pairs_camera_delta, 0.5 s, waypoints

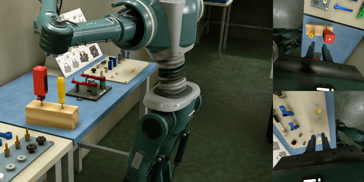R -55 -179 2041, -4 92 39, 93 18 -32, 20. L -311 -138 1471, -4 92 39, -93 -18 32, 25. Base. Camera 734, 4 -92 -39

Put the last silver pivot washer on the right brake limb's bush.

R: position x=-78 y=+59 z=-147 rotation rx=-0.3 ry=-0.1 rz=+0.1 grip=-20 | L: position x=+0 y=+0 z=+0 | base forward=+0 left=+0 turn_left=+0.0
